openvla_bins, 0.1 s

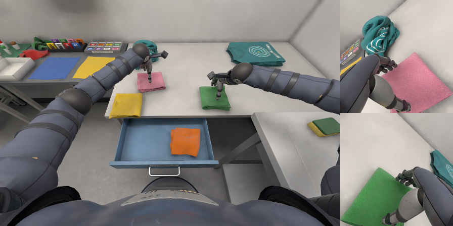R 246 -122 671, 0 56 83, 0 -83 56, 89, tips 15 -5 124, 21 98 126, 4 99 125, -13 99 122, -28 99 105. L -120 -227 738, 0 57 82, 13 82 -56, 89, tips 15 5 124, 22 -98 126, 4 -99 126, -13 -99 122, -28 -99 105. Base. Head 0 56. Camera 1374, 0 -56 -83

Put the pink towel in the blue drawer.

128 133 135 128 128 128 236 128 128 128 128 128 128 128 128 128 128 128 128 128 128 128 128 132 136 128 128 128 235 128 128 128 128 128 128 128 128 128 128 128 128 128 128 128 128 128 128 128 128
